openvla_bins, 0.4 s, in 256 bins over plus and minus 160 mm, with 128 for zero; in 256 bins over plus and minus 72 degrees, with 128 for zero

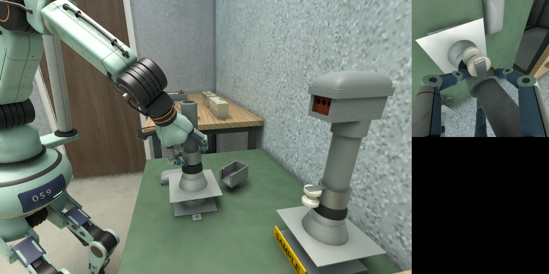R -47 47 565, 32 62 72, 44 -77 47, 55, tips 0 -33 146, 31 19 147, -31 20 147. Base. Camera 418, -2 -94 -35

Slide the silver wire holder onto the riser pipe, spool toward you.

128 129 128 128 128 128 71 128 128 128 128 128 128 128 128 128 128 128 128
